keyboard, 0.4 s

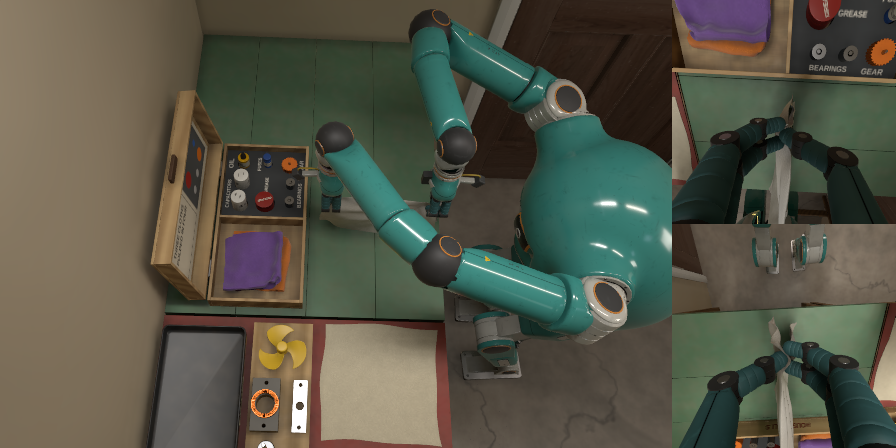R 268 1229 647, -1 100 -2, -2 -2 -100, 0, tips 0 -5 141, 12 7 144, -12 6 144. L 38 1229 654, 0 100 -2, 2 2 100, 0, tips 0 4 142, 12 -6 144, -12 -6 144. Base. Camera 2126, 4 90 44, 100 -4 0

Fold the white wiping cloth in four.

R> f20 s36 L> a2 f20 s37
